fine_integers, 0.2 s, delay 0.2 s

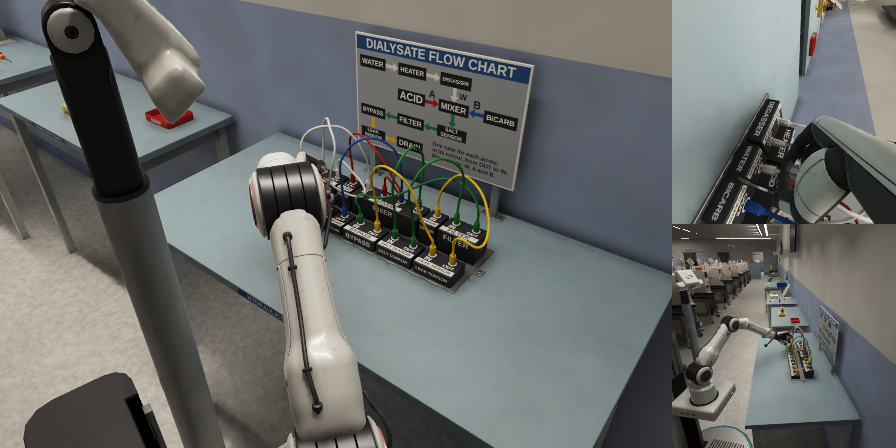R 514 708 78, 84 -8 -53, 9 100 -2, 0, tips 25 56 154, 27 74 157, 9 64 89, -14 62 79, -31 60 72. Base. Camera -130 -328 836, 44 69 -57, 83 -56 -5
51385,70793,7845,821,21288,-704,0,2473,5589,15433,2657,7418,15684,924,6384,8872,-1429,6157,7888,-3125,5965,7157,0,0,0

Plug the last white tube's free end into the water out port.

51364,70524,5609,723,21272,-948,0,2562,6674,14841,2919,6185,15004,924,6284,9172,-1411,5963,8278,-3025,5865,7457,12,-5,-1
